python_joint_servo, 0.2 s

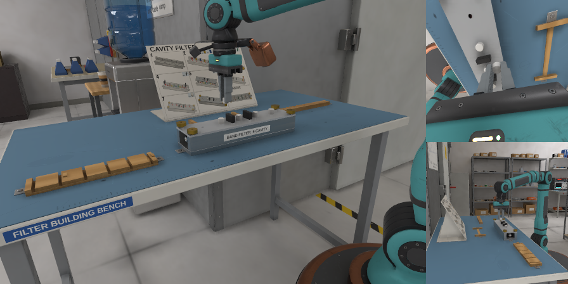R joints -51 -7 109 -1 78 121, 390 402 123, 1 -1 -100, 94 34 0, 16. Camera -412 554 295, 93 -13 -36, -15 -99 -4
arm.servo_j([-0.891, -0.123, 1.899, -0.012, 1.367, 2.118])
arm.gripper.move(0.016)

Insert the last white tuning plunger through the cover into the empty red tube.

arm.servo_j([-1.004, -0.092, 1.874, -0.002, 1.361, 2.228])
arm.gripper.move(0.000)
